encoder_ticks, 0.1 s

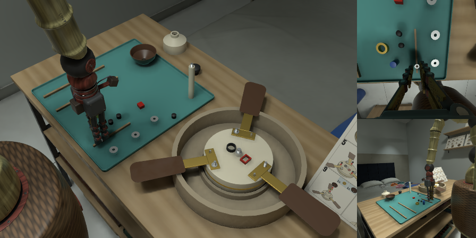R joints -25 5 50 113 2 12 -161, 352 154 47, 0 1 -100, 8 -100 -1, 19. Torso joints 254. Base. Camera 135 -542 868, 40 54 -74, 79 -61 -1
1761,2104,2618,3334,2065,2180,220,19,254,0,0,2048

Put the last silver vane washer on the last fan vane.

1761,2104,2618,3333,2065,2180,221,23,254,0,0,2048
